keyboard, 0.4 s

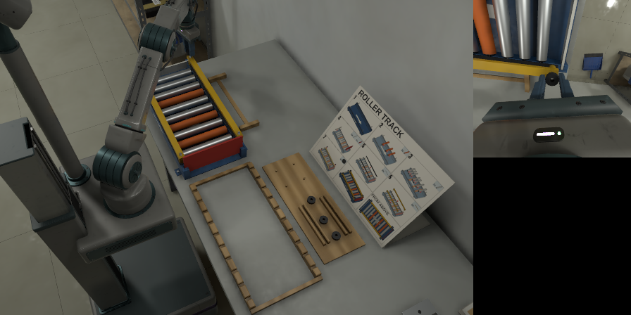R -193 1046 1351, 0 100 0, -62 0 79, 27. Base. Camera 1967, 0 79 61, 100 0 0

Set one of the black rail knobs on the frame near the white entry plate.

> f10 w1 x11
